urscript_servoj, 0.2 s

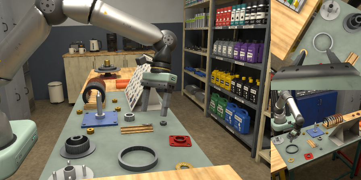R joints 0 39 -4 76 -13 79 -36, 598 -78 997, -23 -25 -94, -60 80 -6, 74. Torso joints 498. Base. Camera 474 -727 1247, 10 96 -26, 99 -11 -3
servoj([-0.0043, 0.6723, -0.0700, 1.3248, -0.2210, 1.3720, -0.6197])
rq_move(83)
set_torso([0.498])
set_base([0.000, 0.000, 0.0000])

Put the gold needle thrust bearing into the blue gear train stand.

servoj([0.0169, 0.8083, -0.0637, 1.2107, -0.2887, 1.3637, -0.7487])
